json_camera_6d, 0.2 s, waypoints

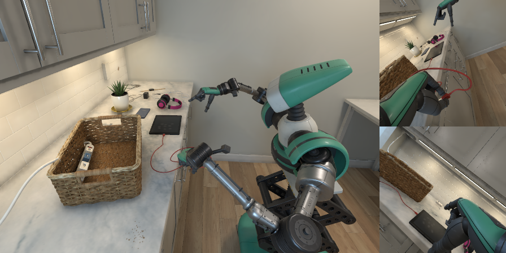R 47 -117 1157, -58 76 29, -79 -45 -42, 69, tips 15 -10 124, 15 104 124, 6 44 74, -10 40 66, -21 39 60. L 12 172 852, 0 77 63, 33 60 -73, 0, tips 15 -38 124, 16 -54 126, 7 -45 63, -10 -43 56, -22 -42 51. Base. Camera 1494, 1 -88 -47
{"right": {"position": [0.047, -0.117, 1.157], "rotation": [0.187, 0.475, -0.860, -0.792, -0.445, -0.418], "gripper": 0.069, "thumb": [0.015, -0.010, 0.124], "index": [0.015, 0.104, 0.124], "middle": [0.006, 0.044, 0.074], "ring": [-0.010, 0.040, 0.066], "little": [-0.021, 0.039, 0.060]}, "left": {"position": [0.012, 0.172, 0.852], "rotation": [0.945, -0.210, 0.250, 0.326, 0.598, -0.732], "gripper": 0.000, "thumb": [0.015, -0.038, 0.124], "index": [0.016, -0.054, 0.126], "middle": [0.007, -0.045, 0.063], "ring": [-0.010, -0.043, 0.056], "little": [-0.022, -0.042, 0.051]}, "base": [0.000, 0.000, 0.000]}

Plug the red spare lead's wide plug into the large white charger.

{"right": {"position": [0.047, -0.117, 1.157], "rotation": [0.187, 0.474, -0.860, -0.792, -0.445, -0.418], "gripper": 0.069, "thumb": [0.015, -0.011, 0.124], "index": [0.015, 0.103, 0.125], "middle": [0.006, 0.044, 0.074], "ring": [-0.010, 0.040, 0.066], "little": [-0.021, 0.039, 0.060]}, "left": {"position": [0.011, 0.160, 0.849], "rotation": [0.979, -0.072, 0.188, 0.195, 0.579, -0.792], "gripper": 0.000, "thumb": [0.018, -0.059, 0.115], "index": [0.021, -0.030, 0.115], "middle": [0.007, -0.045, 0.063], "ring": [-0.010, -0.042, 0.056], "little": [-0.021, -0.042, 0.051]}, "base": [0.000, 0.000, 0.000]}
